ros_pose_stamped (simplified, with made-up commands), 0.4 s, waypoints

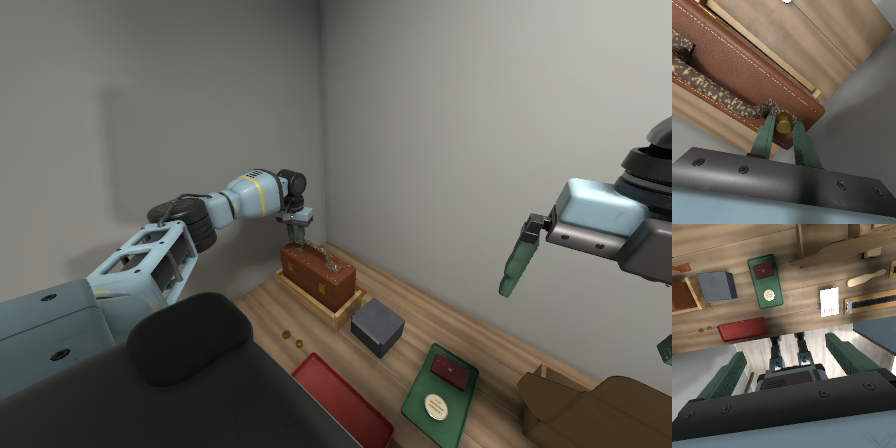R 360 -44 469, 0 0 -100, 0 -100 0, 110. L 512 558 212, 0 0 -100, -37 93 0, 26. Base. Camera 96 56 657, 67 53 -51, 62 -78 0
right_pose: {position: {x: 0.3603, y: -0.0439, z: 0.4687}, orientation: {x: -1.000, y: 0.000, z: 0.001, w: 0.001}}
right_gripper: {position: 0.1100}
left_pose: {position: {x: 0.5124, y: 0.5584, z: 0.2124}, orientation: {x: -0.191, y: 0.982, z: 0.002, w: 0.000}}
left_gripper: {position: 0.0257}
base: {forward: 0.0000, left: 0.0000, turn_left: 0.000}

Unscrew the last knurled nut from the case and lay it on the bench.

left_pose: {position: {x: 0.5132, y: 0.5590, z: 0.2119}, orientation: {x: -0.363, y: 0.932, z: 0.002, w: 0.000}}
left_gripper: {position: 0.0000}
base: {forward: -0.0001, left: 0.0000, turn_left: 0.000}
